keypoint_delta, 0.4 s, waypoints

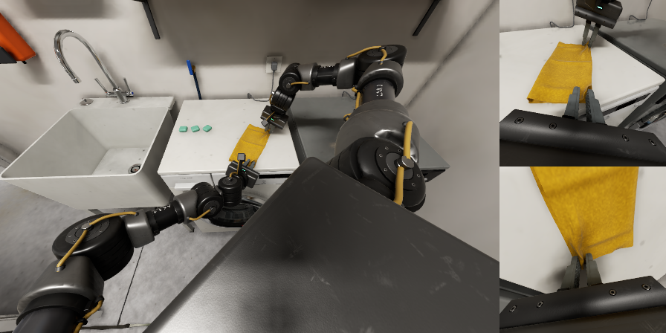R 93 536 646, -16 95 27, -88 -26 40, 13. L 2 535 433, 30 41 86, 89 20 -41, 13. Camera 556, 0 79 61, 100 0 0

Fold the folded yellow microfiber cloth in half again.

R497498508524503488511506495 L501500500513500496499501502
